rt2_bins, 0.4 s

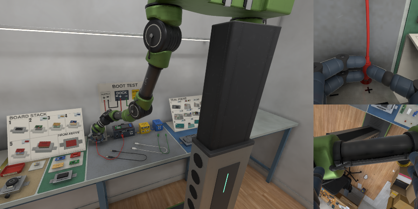R 169 -382 1563, -20 37 -91, 40 -82 -42, 126, tips 0 -75 146, 12 74 147, -12 74 147. L 493 544 875, 4 21 -98, 5 98 21, 1, tips 0 10 127, 12 -9 131, -12 -9 131. Base. Camera -509 480 1525, 87 -36 -35, -37 -93 2

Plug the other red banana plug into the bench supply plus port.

0 128 128 128 128 128 128 0 128 128 128 128 128 128 128 128 128 135 128 129 128 128 128 255 128 128 128 128 128 128 128 128 128 128 128 128
